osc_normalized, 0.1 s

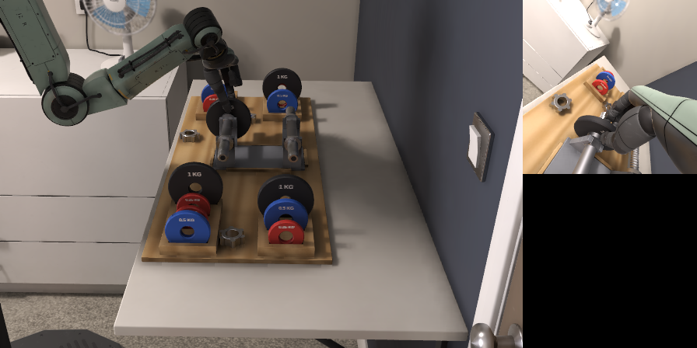R 561 -78 130, 22 -14 -97, 54 84 0, 10, tips 19 42 149, 31 70 151, 8 71 150, -14 51 67. Base. Camera -144 -1385 738, 46 75 -48, 85 -52 1

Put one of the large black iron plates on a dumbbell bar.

[0.002, 0.001, 0.003, 0.000, 0.000, 0.000, 0.82, 0.000, 0.000, 0.000, 0.000, 0.000, 0.000, 0.000, 0.000, 0.000, 0.000, 0.000, 0.000, 0.000, 0.000, 0.000]
